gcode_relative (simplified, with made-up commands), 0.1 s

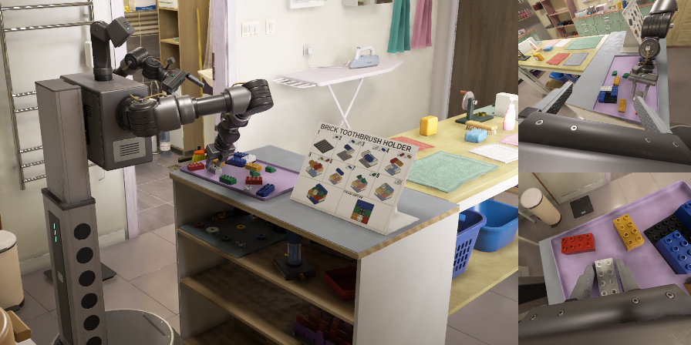R 481 -11 31, 3 59 -81, 100 -4 0, 40. L 506 167 291, 49 -75 -44, -85 -32 -42, 110. Base. Camera -842 -2090 870, 56 75 -33, 80 -60 0

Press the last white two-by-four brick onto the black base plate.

G4 P0
